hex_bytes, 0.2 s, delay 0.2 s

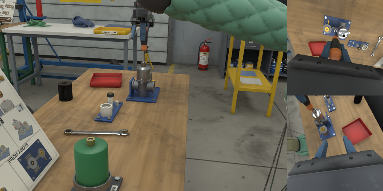R -19 241 1415, -19 75 -63, -96 0 29, 50. L 6 209 1228, 0 100 0, -20 0 -98, 29. Camera 467, 1 36 93, 100 -2 0

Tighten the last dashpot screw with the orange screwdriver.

7FF8008008008008008B48088288038057FF2D7FFF
